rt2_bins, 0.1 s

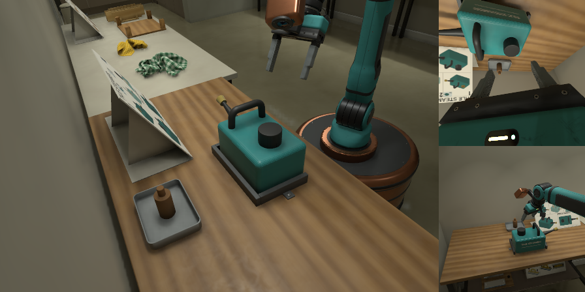R 713 93 284, 50 8 -86, -16 99 0, 78. Camera 1247 487 583, -49 -62 -62, -74 67 -9

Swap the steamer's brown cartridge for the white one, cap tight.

1 128 128 128 128 128 128 74
